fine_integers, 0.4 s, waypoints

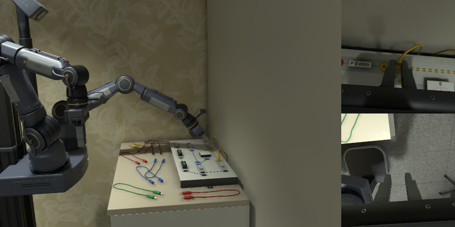R 247 -392 1067, 1 0 -100, 0 -100 0, 25. L 791 152 876, 65 0 -76, 1 -100 0, 11. Base. Camera 463 -1474 1371, 8 98 -20, 100 -9 -3
24711,-39169,106716,31377,16,168,2499,79063,15206,87636,29460,93,10889,1053,0,0,0

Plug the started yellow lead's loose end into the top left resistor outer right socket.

24829,-39164,106680,31383,17,151,2499,78793,15264,86100,29605,64,10669,0,-10,20,0
